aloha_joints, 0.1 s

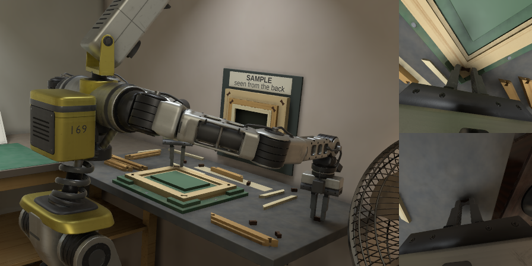R joints 71 55 -74 62 80 -86 -9, 517 -440 879, 0 0 -100, 27 -96 0, 19. L joints 91 34 -101 94 -91 80 -74, 466 134 908, 1 0 -100, -71 71 0, 26. Torso joints 415. Base. Camera -638 -1091 1339, 69 70 -19, 72 -69 7
[1.581, 0.588, -1.756, 1.647, -1.582, 1.390, -1.295, 0.23, 1.239, 0.953, -1.284, 1.090, 1.394, -1.494, -0.159, 0.17, 0.415, 0.000, 0.000, 0.000]

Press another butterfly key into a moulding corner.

[1.592, 0.591, -1.747, 1.648, -1.568, 1.405, -1.299, 0.23, 1.239, 0.953, -1.284, 1.091, 1.394, -1.494, -0.159, 0.01, 0.415, 0.000, 0.000, 0.000]
